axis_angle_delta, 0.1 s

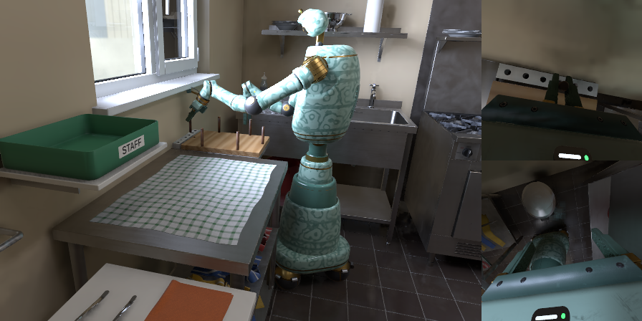R 466 -242 900, 0 0 -100, 0 -100 0, 110. L 685 193 987, 58 0 -81, 1 -100 1, 13. Base. Camera -38 1885 1413, 23 -91 -34, -97 -26 3

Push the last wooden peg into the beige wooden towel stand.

right position: 0.0 0.1 0.1; rotation: -0.56 -0.83 0.03 0.1
left position: -2.4 1.4 -0.2; rotation: -0.25 0.92 -0.30 0.1; gripper: 0.0
base: 0.0 0.0 0.0
